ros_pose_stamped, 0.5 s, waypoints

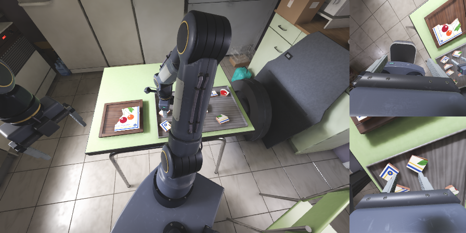R 276 -441 67, 0 0 -100, 40 -92 0, 57. L 373 -59 318, 0 0 -100, 0 -100 0, 110. Base. Head -60 55. Camera 7 -64 686, 28 -49 -82, -87 -49 0
right_pose: {position: {x: 0.2756, y: -0.4413, z: 0.0674}, orientation: {x: -0.979, y: -0.205, z: -0.001, w: 0.001}}
right_gripper: {position: 0.0571}
left_pose: {position: {x: 0.3731, y: -0.0586, z: 0.3176}, orientation: {x: -1.000, y: 0.000, z: 0.001, w: 0.001}}
left_gripper: {position: 0.1100}
base: {forward: 0.0000, left: 0.0000, turn_left: 0.000}
head: {pan: -1.053, tilt: 0.968}

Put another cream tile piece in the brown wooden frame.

right_pose: {position: {x: 0.1883, y: -0.5384, z: 0.0669}, orientation: {x: -0.975, y: 0.221, z: 0.000, w: 0.002}}
left_pose: {position: {x: 0.3729, y: -0.0587, z: 0.3177}, orientation: {x: -1.000, y: 0.000, z: 0.000, w: 0.000}}
head: {pan: -1.052, tilt: 0.968}
